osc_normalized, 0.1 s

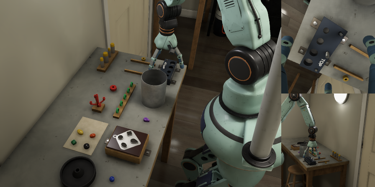R 290 -212 69, 0 1 -100, 100 1 0, 142, tips 0 -82 147, 71 41 147, -71 41 147. Base. Camera 91 719 783, 22 -68 -69, -95 -32 1

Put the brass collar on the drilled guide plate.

[0.006, -0.001, 0.006, 0.000, 0.000, 0.014, -1.00, 0.000, 0.031, 0.004, -0.025, -0.012, -0.001, 0.024, -0.016, -0.001, 0.000, 0.000, 0.000]
